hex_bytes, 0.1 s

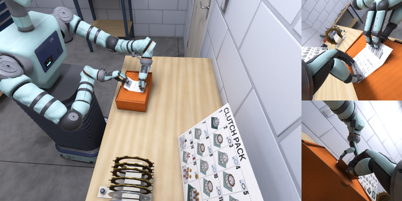R -140 647 667, 74 67 -11, 66 -74 -10, 0, tips 13 34 105, 18 44 105, 3 43 106. L -51 655 650, 0 100 0, 16 0 99, 40, tips 14 -13 104, 18 -66 106, 3 -64 105. Base. Camera 745, -1 77 64, 100 1 0

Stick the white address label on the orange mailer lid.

8028298108A6800801FFF8007C081A80082680D80081A80D8008008008008008007DF7EE7FD7FF800800800800800800800800800
